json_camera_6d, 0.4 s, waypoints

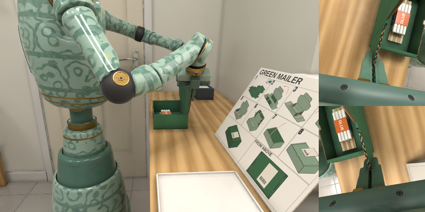R 121 -34 789, -1 72 69, 100 1 0, 2. L 107 -117 1073, 3 99 -17, -100 1 -9, 2. Base. Camera 346, 0 -96 -29
{"right": {"position": [0.121, -0.034, 0.789], "rotation": [0.006, -0.689, 0.725, 1.000, 0.013, 0.004], "gripper": 0.002}, "left": {"position": [0.107, -0.117, 1.073], "rotation": [0.088, -0.171, -0.981, -0.996, 0.010, -0.091], "gripper": 0.002}, "base": [0.000, 0.000, 0.000]}

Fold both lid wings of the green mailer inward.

{"right": {"position": [0.103, -0.035, 0.793], "rotation": [0.345, -0.676, 0.652, 0.922, 0.114, -0.370], "gripper": 0.000}, "left": {"position": [0.088, -0.115, 1.066], "rotation": [0.426, -0.203, -0.882, -0.880, 0.133, -0.456], "gripper": 0.000}, "base": [0.000, 0.000, 0.000]}
